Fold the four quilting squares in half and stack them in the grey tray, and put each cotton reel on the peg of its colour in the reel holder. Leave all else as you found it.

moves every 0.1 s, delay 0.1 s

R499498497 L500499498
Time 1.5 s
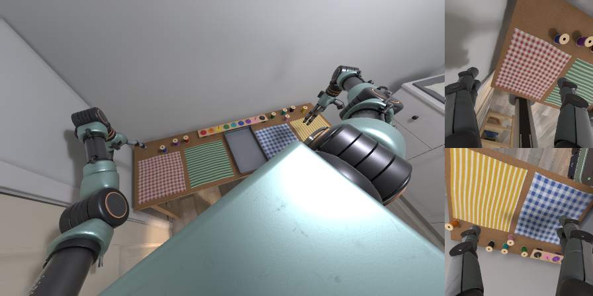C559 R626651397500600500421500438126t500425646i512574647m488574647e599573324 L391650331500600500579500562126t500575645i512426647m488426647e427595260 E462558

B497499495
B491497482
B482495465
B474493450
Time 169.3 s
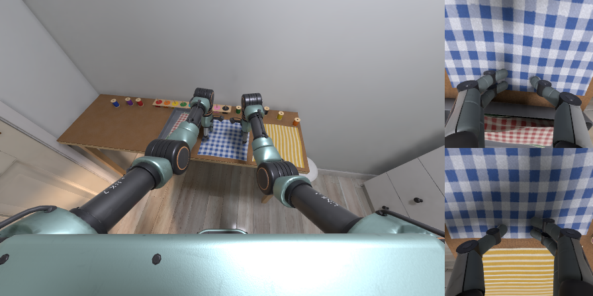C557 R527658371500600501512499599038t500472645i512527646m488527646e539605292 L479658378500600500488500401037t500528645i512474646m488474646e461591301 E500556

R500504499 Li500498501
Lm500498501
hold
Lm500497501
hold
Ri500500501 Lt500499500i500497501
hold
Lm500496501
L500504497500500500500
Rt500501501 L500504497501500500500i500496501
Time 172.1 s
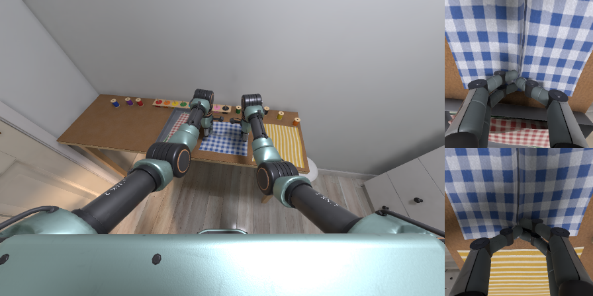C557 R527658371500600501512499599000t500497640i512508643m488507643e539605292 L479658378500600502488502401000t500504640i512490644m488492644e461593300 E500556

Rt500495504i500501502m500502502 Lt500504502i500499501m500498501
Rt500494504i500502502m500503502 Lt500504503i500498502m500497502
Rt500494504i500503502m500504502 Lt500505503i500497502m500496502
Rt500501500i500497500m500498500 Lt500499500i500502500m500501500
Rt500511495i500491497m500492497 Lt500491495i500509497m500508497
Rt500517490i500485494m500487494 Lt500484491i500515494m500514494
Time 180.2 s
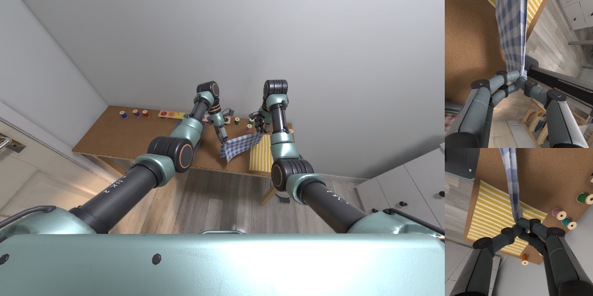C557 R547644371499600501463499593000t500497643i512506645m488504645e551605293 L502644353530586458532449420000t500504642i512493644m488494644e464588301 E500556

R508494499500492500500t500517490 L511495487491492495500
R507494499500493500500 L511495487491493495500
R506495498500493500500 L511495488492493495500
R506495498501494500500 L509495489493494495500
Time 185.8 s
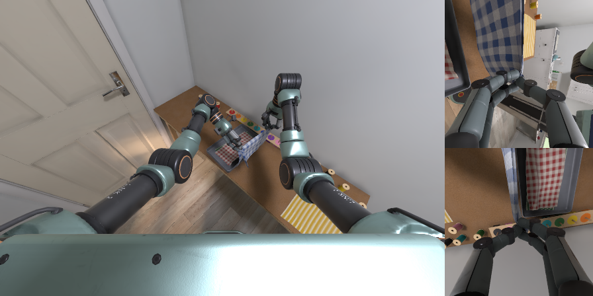C557 R556637371499600502437498577000t500497643i512506645m488504644e557605294 L518637340563553444534416458000t500504642i512493645m488494645e462596296 E500556

hold
hold
R498500499 L499500498501500501500
R497502500499499500500 L498502499
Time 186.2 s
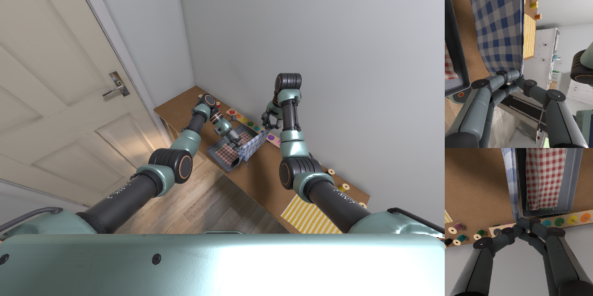C557 R556637371499600503437498577000t500497643i512506645m488504644e557605294 L518637341563554444534416458000t500504642i512493645m488494645e462596296 E500556

R496503501 L496503499501500502500
R495503502499499499500 L495503500502500503500
R494504502499499499500 L495504500502501504500
R494505502 L495505501502501504500
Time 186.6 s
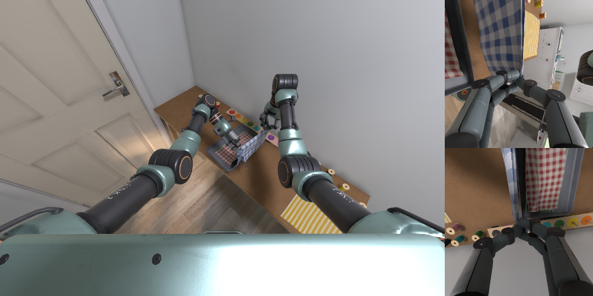C557 R554639372500600501436499577000t500497643i512506645m488504644e556604295 L516639341561557445537418456000t500504642i512493645m488494645e462597296 E500556

R494507503500499500500 L495506502503501504500
R494507504 L494507502503501504500
R493508504 L494507502504500504500
R493509505501499500500 L494508503505500503500
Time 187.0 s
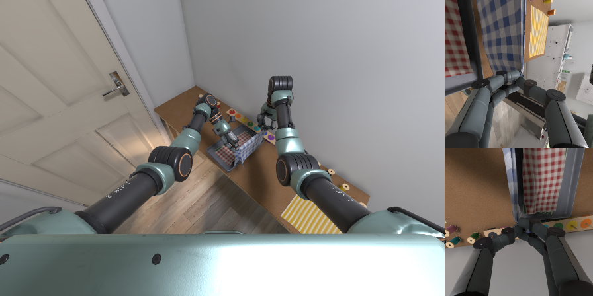C557 R551643374500600500435500576000t500497643i512506645m488504644e554603296 L514643343556563446541422453000t500504642i512493645m488494645e462595297 E500556

R493509505503500501500 L493510504505500503500
R494510506505500501500 L493510506505499504500
R493511506506500501500 L493510506505499504500
R493511506506500501500 L493510506506499504500
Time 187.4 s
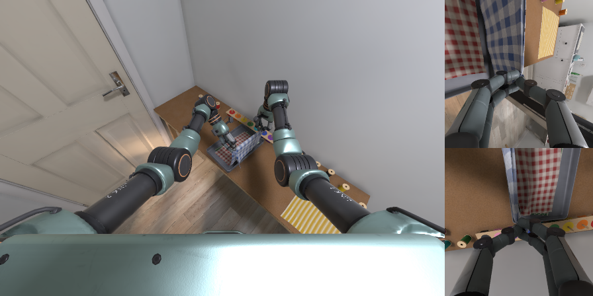C557 R549647377499600505435496576000t500497643i512506645m488504644e553603296 L511648346553569452546428447000t500504642i512493645m488494645e462595297 E500556

R493511506506500501500 L492510506506499504500
R492512507506500501500 L492511506507499504500
R492511508506500501500 L492511507507499504500
R492512508506500501500 L492511507507499504500
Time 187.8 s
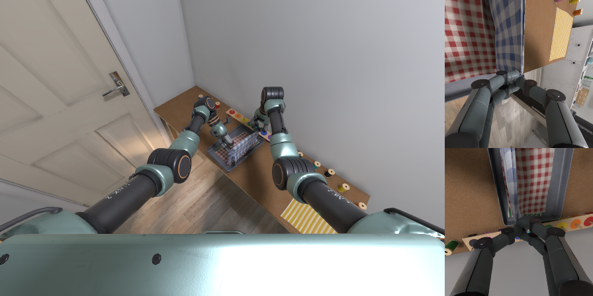C557 R545653381497599513435488575000t500497643i512506645m488504644e552605294 L508653349549577459550436442000t500504642i512493645m488494645e461596296 E500556

R492512507506501501500 L492511507506500504500
R492511507506501501500 L492511507506500505500
R492511508506500501500 L491511508507499505500
R492511508506500501500 L492510507507499504500
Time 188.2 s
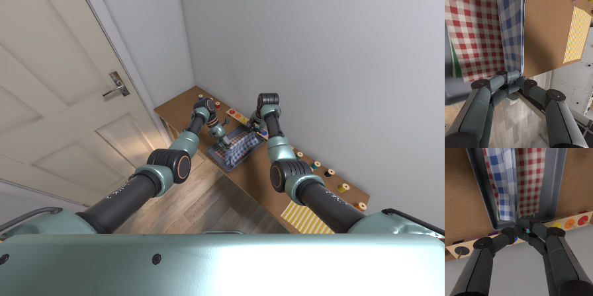C557 R542658385496598521436481574000t500497643i512506645m488504644e550606293 L504658353544583466555445437000t500504642i512493645m488495645e461597296 E500556

R492511508506501501500 L492510507507499504500
R492511508506501501500 L492510507507499504500
R492510507506500501500 L492510507507500504500
R492510507506500501500 L492510507507500505500
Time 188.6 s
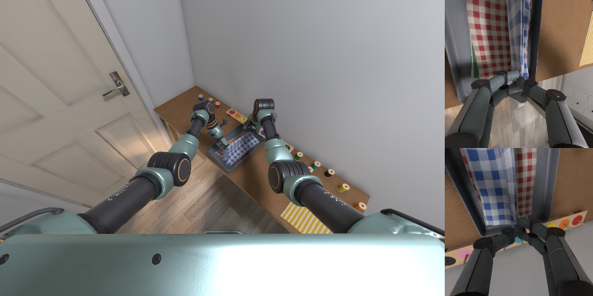C557 R538664389494595530437474573000t500497643i512506645m488504644e549606292 L501664358540589476558455432000t500504642i512493645m488495645e461599295 E500556

R493510507505501501500 L492510506506499504500
R493510506505501501500 L493510505506499503500
R493509506505501501500 L493509505506500504500
R494509505505501501500 L494508506505500504500
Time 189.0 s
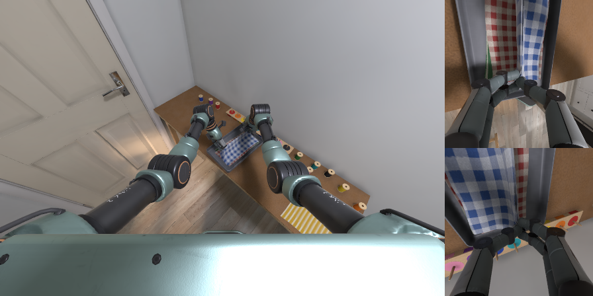C557 R535669393493593537438467572000t500497643i512506645m488504644e548606292 L498669361534593484561465429000t500504642i512493645m488495644e461600293 E500556

R495507505505500501500 L494508505505500503500
R495508505504500501500 L494507504505500503500
R495507504503501501500 L495507504504499503500
R496506504503501501500 L496506503504499502500
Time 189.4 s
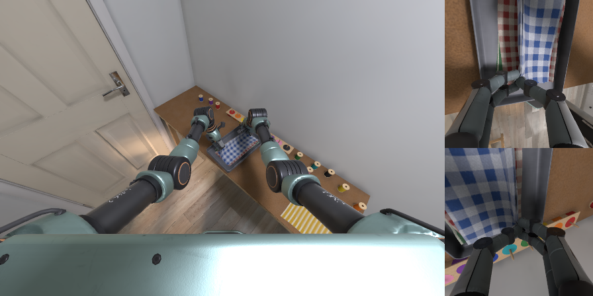C557 R532673396492590542439462570000t500497643i512506645m488504644e547605293 L495673364530595491563473427000t500504642i512493645m488495644e461601293 E500556

R496505503503500500500 L495505502504500502500
R497504502503500500500 L496504502503500502500
R498503501 L497503501502500501500
R498502501502501501500 L498502501502500501500
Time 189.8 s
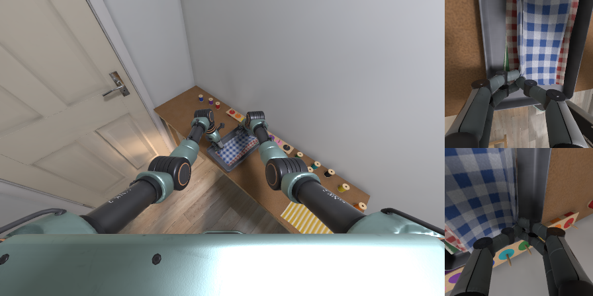C557 R531676397492589545440459569000t500497643i512506645m488504644e546604294 L494675366527596495564478426000t500504642i512493645m488495644e461601293 E500556

R499500500
R500500498500500500500 L499499498
L499499498
hold
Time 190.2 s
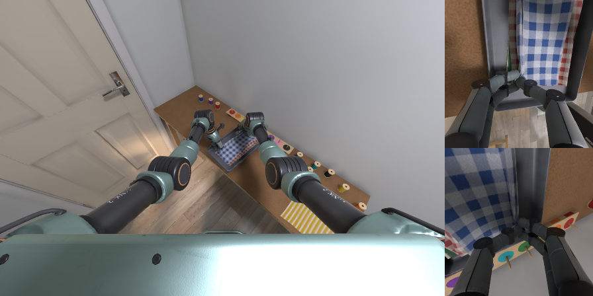C557 R530677398491588546441458569000t500497643i512506645m488504644e546603294 L493676366526596496564480426000t500504642i512493645m488495644e461601292 E500556

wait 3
L499498498
hold
hold
Ri500485493 Lm500513494
R500497499t500508495i500492496m500494497 Lt500492495i500508497m500506497
Rt500492501i500506500m500508501 Lt500508500i500494500m500493500
Rt500481502i500515501m500518502 L499498498t500519503i500485502m500484502
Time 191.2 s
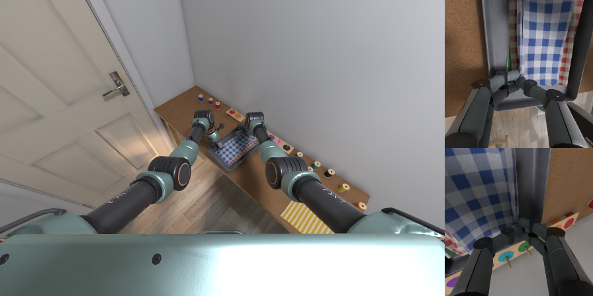C557 R530676398492588546441458569000t500497643i512506645m488504644e546603294 L493676366526596496564480426000t500504643i512493645m488495645e461601292 E500556

R500498498t500479503i500517501m500519502 Lt500520503i500483502m500482502
L500497499
R500498498t500494501i500506501m500506501 L500497499t500506501i500495501m500494501
R499497498 Lt500501500i500499500
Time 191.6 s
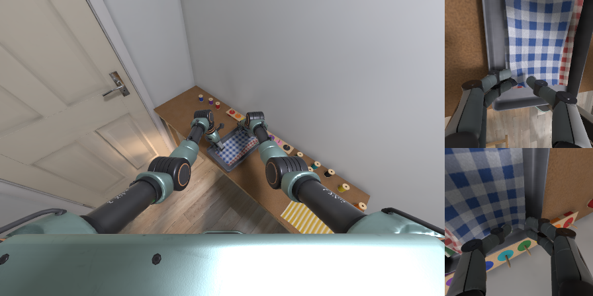C557 R531676398492588546441458569027t500477645i512521646m488522646e546603294 L493676366526596496564480426027t500523645i512478646m488478646e461602292 E500556

L500498498
R499497498 L499497498
R498492500 L498492500
R497487502 L496487503
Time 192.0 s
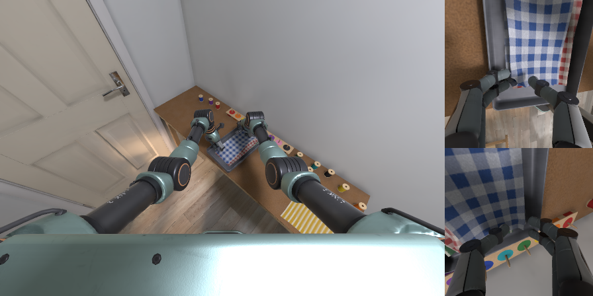C557 R530675398492588546441458569031t500476646i512524647m488524647e546603294 L493676366526596496564480426030t500524645i512477647m488477647e461602292 E500556

R496484503 L496484504
R495483502 L495483502
R495480501 L495480501
R496479500 L495480499
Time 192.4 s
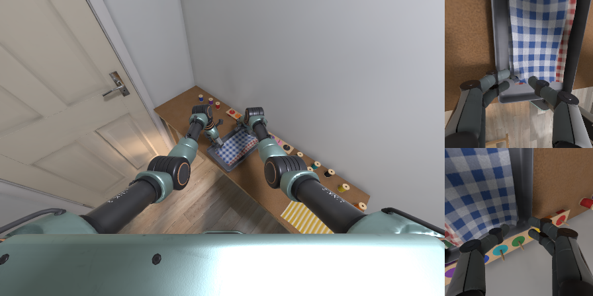C557 R529670400492588546441458569031t500476646i512524647m488524647e545603295 L491670368526596496564480426030t500524645i512477647m488477647e460601292 E500556

R497483497499501500500 L496483498500501500500
R499487494498503499500 L495487498500503501500
R501492490496507499500 L492492500500508503500
R501494486493510499500 L490494502501513504500
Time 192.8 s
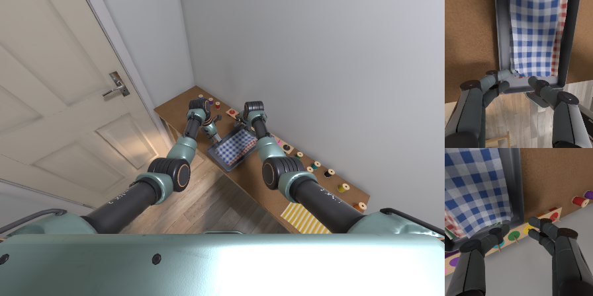C557 R528663399493589545442460571031t500476646i512524647m488524647e543603294 L489663368526597496563480425030t500524645i512477647m488477647e460602292 E500556

R501494484492512499500 L489494502502515504500
R502493483492513499500 L489494502502515504500
R502494483492512500500 L490494502502514504500
R500494484492512501500 L492494502502513504500
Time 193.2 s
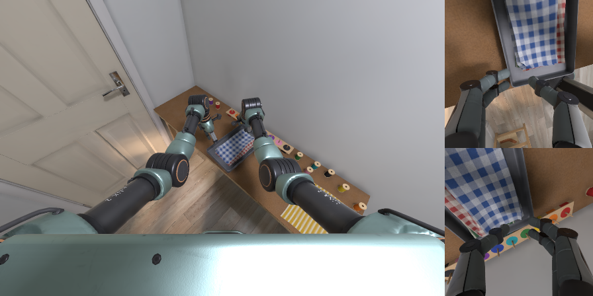C557 R529661393501593536455469584031t500476646i512524647m488524647e541604293 L485661370519598493547485413030t500524645i512477647m488477647e460599295 E500556

R500494484492512501500 L492493502502513504500
R500493484492511501500 L493494502502512504500
R500493484492511501500 L493495502502512504500
R499494484493511502500 L494494503502512504500
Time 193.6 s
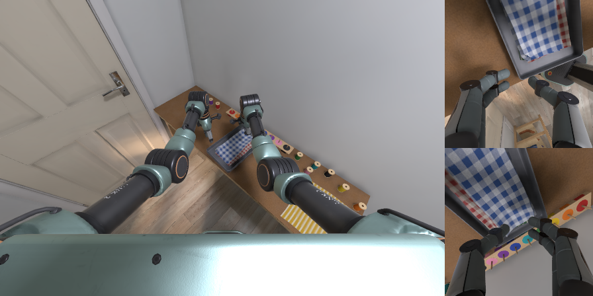C557 R529659386505597524471479593031t500476646i512524647m488524647e539603293 L481659371512599493530490405030t500524645i512477647m488477647e459597296 E500556

R498495484494511502500 L494493503503511503500
R498495484493511502500 L494494502503511503500
R498494485494510502500 L495495501502511503500
R498495486494509503500 L496495502502510502500
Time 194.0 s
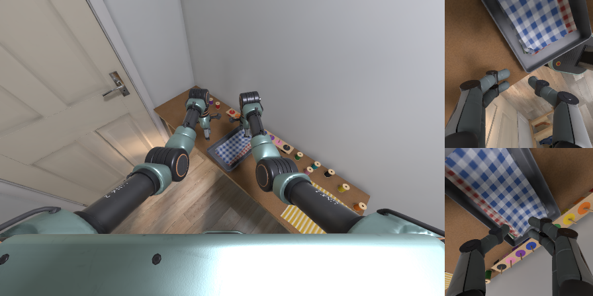C557 R528657379505599513487488598031t500476646i512524647m488524647e539603293 L478657373506600495513495401030t500524645i512477647m488477647e460596297 E500556

R498496487495508503500 L497495502502508502500
R499495489496508502500 L497496501502508502500
R498496489496507502500 L497496501502507502500
R498496490496506502500 L498497500502506501500
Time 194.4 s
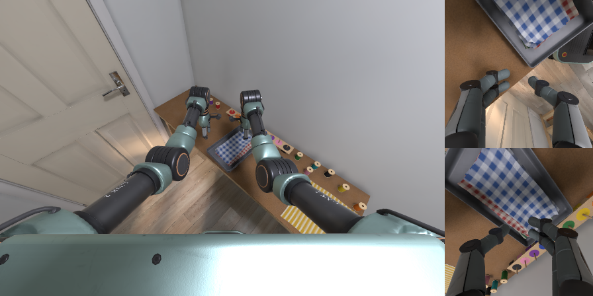C557 R528655374503600505501495600031t500476646i512524647m488524647e539603292 L477655375502600498499498400030t500524645i512477647m488477647e460595297 E500556

R498497492497505502500 L499497500502505501500
R499498494498504501500 L499497500501504501500
hold
hold
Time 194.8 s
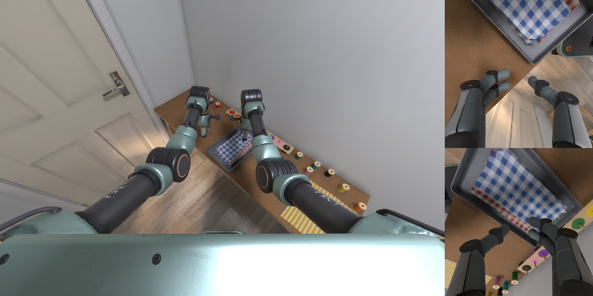C557 R527654371500600500509500600031t500476646i512524647m488524647e539604292 L476654375500600500491500400030t500524645i512477647m488477647e461596297 E500556

hold
L499499498
hold
hold
R499499498
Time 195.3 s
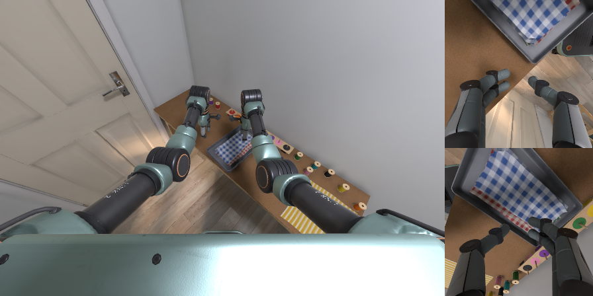C557 R527654371501600500509500600031t500476646i512524647m488524647e539604292 L476654375500600500491500400030t500524645i512477647m488477647e461596297 E500556

hold
hold
hold
B498499497
B493496488
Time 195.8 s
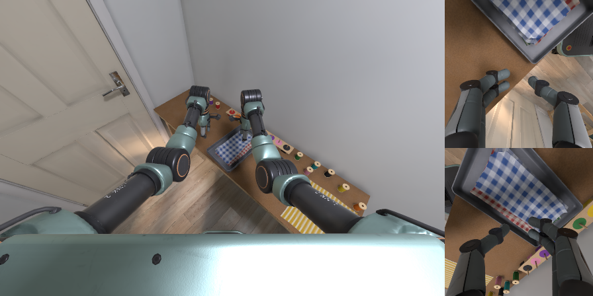C557 R526654371501600500509500600031t500476646i512524647m488524647e539604292 L476654375500600500491500400030t500524645i512477647m488477647e461596297 E500556

B486491476
B478486463
B471483451
B465480441
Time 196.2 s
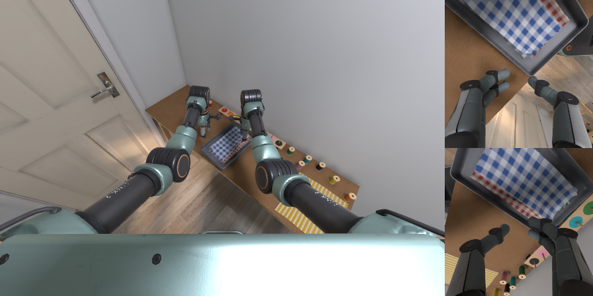C557 R527654370501600500509500600031t500476646i512524647m488524647e540604290 L476655375500600499491499400030t500524645i512477647m488477647e462596295 E500556

B460477433
B458476430
B455475424
B454476423
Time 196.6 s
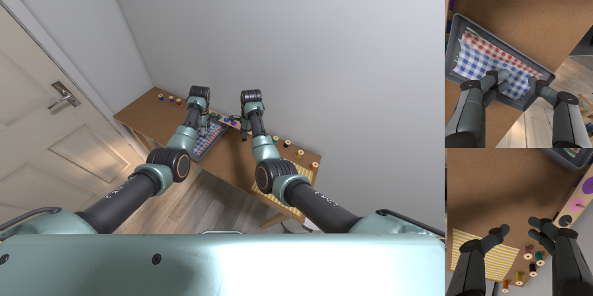C557 R526654370500600500509500600031t500476646i512524647m488524647e538604291 L476654375500600500491500400030t500524645i512477647m488477647e461596296 E500556

B456476427
B459477430
B463479437
B468482446
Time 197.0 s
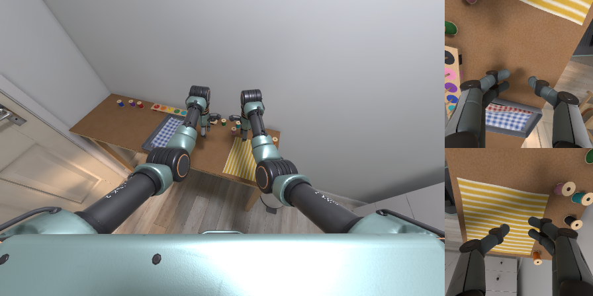C557 R526654371500600500509500600031t500476646i512524647m488524647e538604292 L475654375499600500491500400030t500524645i512477647m488477647e460596297 E500556

B475486457
B482489468
B489493481
hold
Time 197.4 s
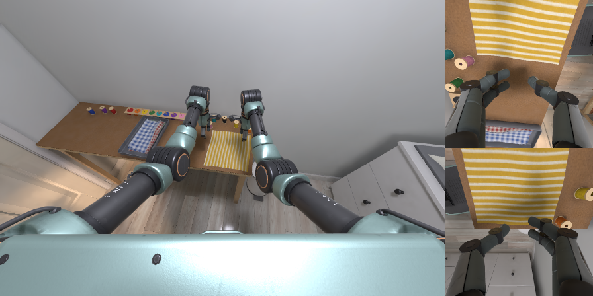C557 R526654371500600500509500600031t500476646i512524647m488524647e538604293 L475654376499600500491500400030t500524645i512477647m488477647e460596298 E500556

hold
hold
hold
hold
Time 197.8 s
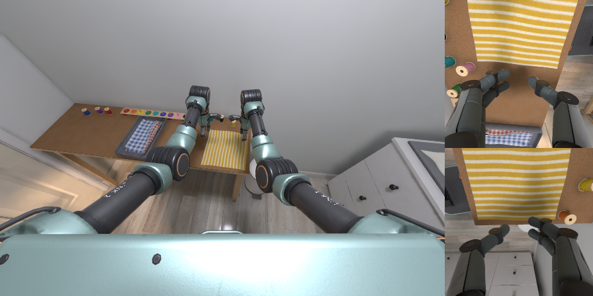C557 R527654371501600500509500600031t500476646i512524647m488524647e539603292 L476654375500600499491499400030t500524645i512477647m488477647e461595297 E500556

hold
hold
hold
R500499500
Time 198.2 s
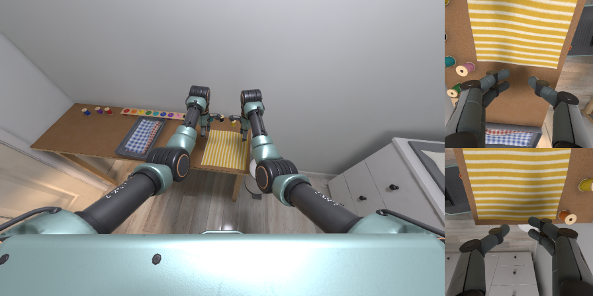C557 R526654371500600500509500600031t500476646i512524647m488524647e538604292 L476654375500600500491500400030t500524645i512477647m488477647e461596297 E500556

hold
R500500498 L500500498
R500504498e500504502 L500504498e499503502
R500512498e500511502 L500511498e499511502
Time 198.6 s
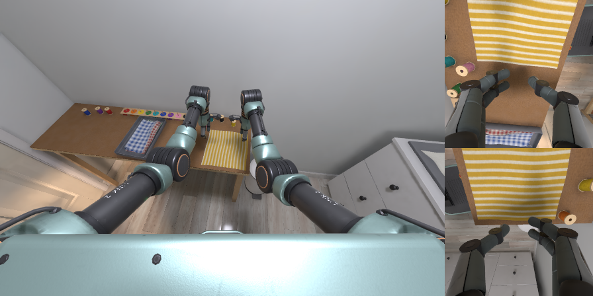C557 R527654371501600500509500600031t500476646i512524647m488524647e539604292 L476654375500600500491500400030t500524645i512477647m488477647e461596297 E500556

R500519499e501517502 L500519499e499516502
R500525499e501519502 L500525499e499518502
R500523499e501519502 L499523499e499518502
R500521498e501519502 L499521498e499518502
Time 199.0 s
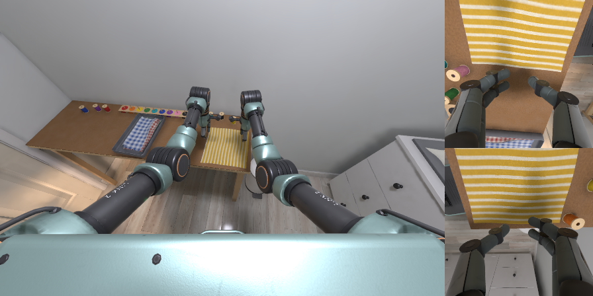C557 R526655371501600500509500600031t500476646i512524647m488524647e539604292 L476655375500600500491500400030t500524645i512477647m488477647e461596297 E500556

R500518498e501518502 L500518498e499518502
R500518499e501518502 L500517498e499517502
R500519499e501518502 L500518499e499517502
R500519499e501518502 L500519499e499518502
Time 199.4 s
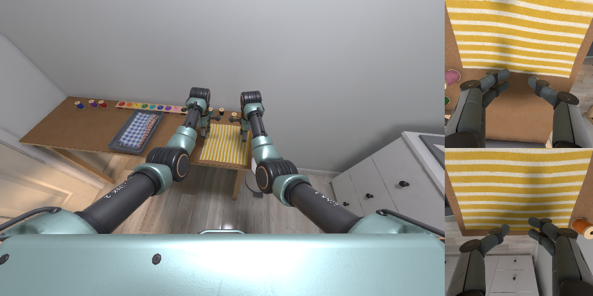C557 R526656371500600500509500600031t500476646i512524647m488524647e539604292 L476656375500600500491500400030t500524645i512477647m488477647e461596297 E500556

R500515499e500518502 L500516499e500518502
R500508499e500514503 L500509498e500514502
hold
hold
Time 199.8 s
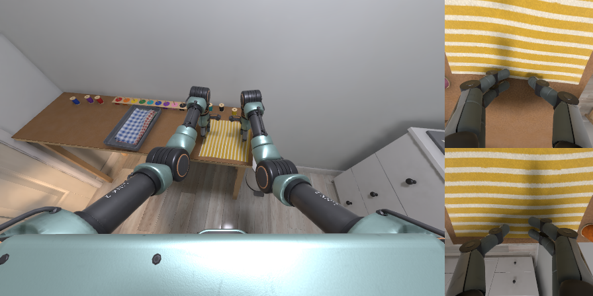C557 R527654371501600500509500600031t500476646i512524647m488524647e539604292 L476654375500600500491500400030t500524645i512477647m488477647e461596297 E500556

hold
hold
hold
R501501498t500496500i500504500m500504500 L501500499t500504500i500495500m500496500
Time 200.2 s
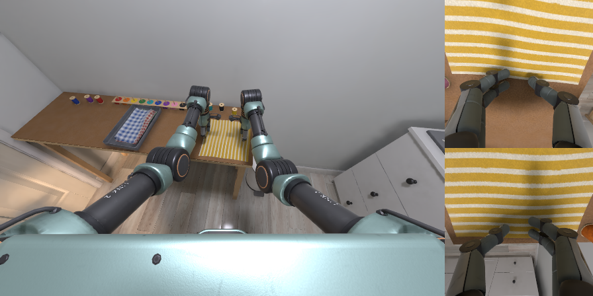C557 R526654371501600500509500600031t500476646i512524647m488524647e539604292 L476654375500600500491500400030t500524645i512477647m488477647e461596297 E500556

R502502497 L502501499
R504503496500501500500 L504502499501501500500i500496500
R504503496 L505503499501502500500
R504503496501501500500 L506504498
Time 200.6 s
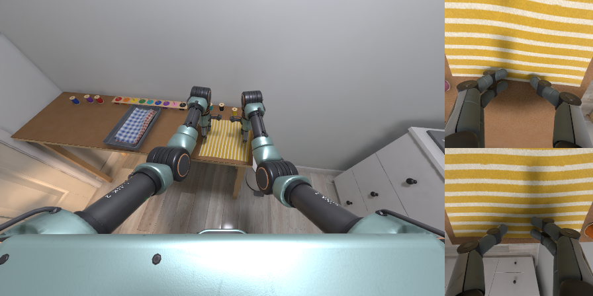C557 R528655370501600500510500600038t500472646i512527647m488527647e539605291 L477655376500600500490500400038t500528645i512473647m488473647e461595297 E500556

R504503497501502500500 L505503498
R504503497 L504502499501501500500
R503502497 L503501499
L502501498
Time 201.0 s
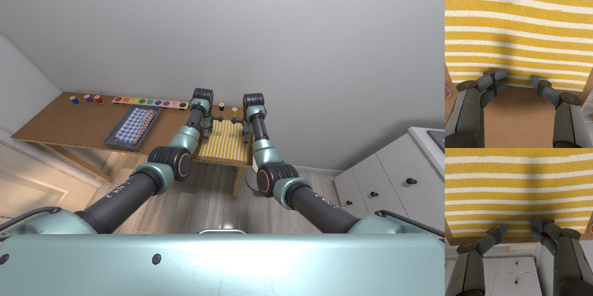C557 R529657369500600501512499599039t500472646i512527647m488527647e540606290 L479657376500600501488501401038t500528645i512473647m488473647e462595297 E500556

hold
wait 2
R500500499
R500502499500500501500 L499501499
R500503499 L499503499500500499500
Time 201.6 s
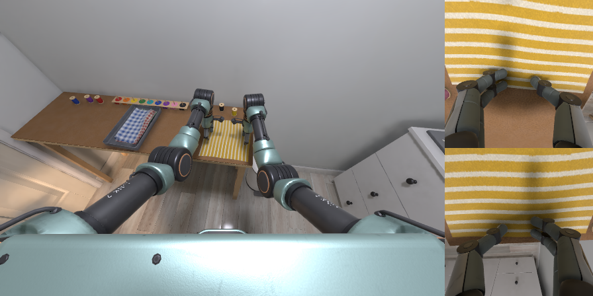C557 R529657369500600501512499599039t500472646i512527647m488527647e540607289 L480657376500600501488501401038t500528645i512473647m488473647e462595297 E500556

R500504499 L500504499
R500505498 L500504498
L500505498500501500500
R500504499t500499500
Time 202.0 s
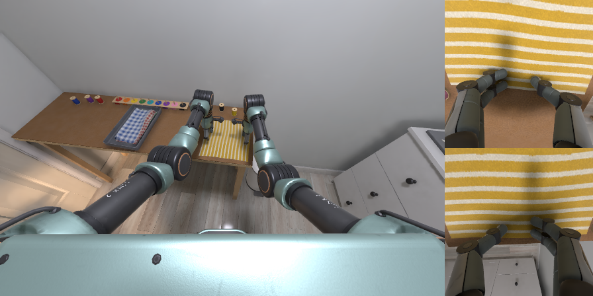C557 R529658370500600501512499599039t500472645i512527647m488528647e540607290 L479658376501600501488501401038t500528645i512473647m488473647e462595298 E500556

Rm500500499 Lt500501501
Ri500500499
hold
L500504498m500499500
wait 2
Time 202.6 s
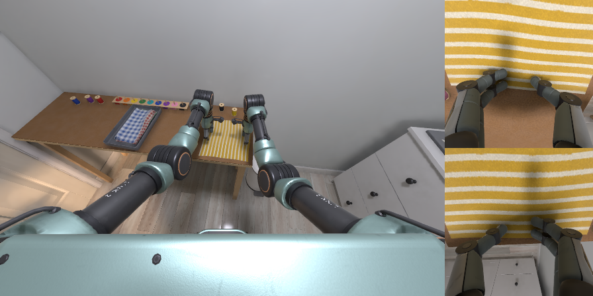C557 R529658370499600501512499599039t500472645i512527646m488528646e540607291 L479658376500600501488501401038t500528645i512473647m488473646e462594298 E500556

R500504498t500503500i500498500m500498500
Rt500506499i500496500m500496500
Lt500501501
hold
Rt500504500i500498500m500497500
Rt500502500i500499500m500498500 L500504499
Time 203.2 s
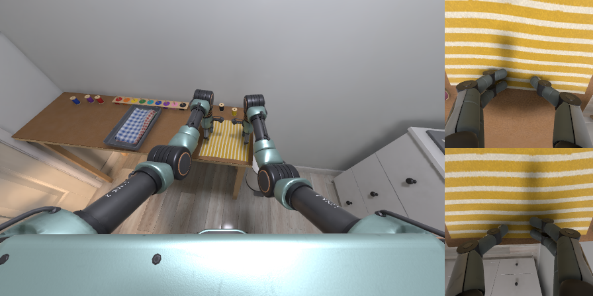C557 R529658370499600501512499599035t500474645i512525646m488527646e541607291 L480658376500600501488501401038t500528645i512472647m488472646e462594298 E500556

hold
Rt500501500m500499500 Lt500502501
Rt500506499i500496499m500495499 Lt500492500i500508500m500508500
Rt500515495i500489497m500488497 L500503499500500500500t500496499i500503499m500503499
Rt500523492i500483495m500482495 Lt500485496i500510498m500510498
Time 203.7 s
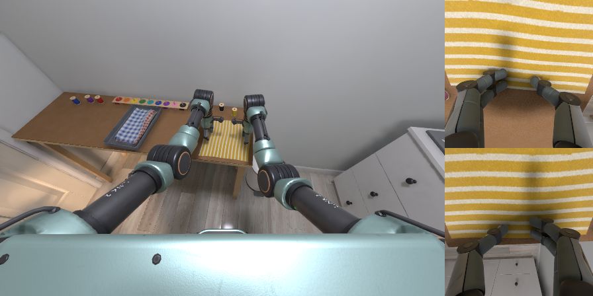C557 R529658370500600501512499599035t500474645i512525646m488527646e540607291 L480658376500600501488501401037t500528646i512474647m488473646e462594299 E500556

R501503500t500523491i500485495m500482495 Lt500476491i500516495m500516495
Rt500515495i500488497m500485496 L500503500t500474489i500518494m500517494
Rt500508498i500491498m500489497 Lt500482492i500515495m500515495
R499500497t500486508i500509505m500508504 Lt500491497i500510497m500510497
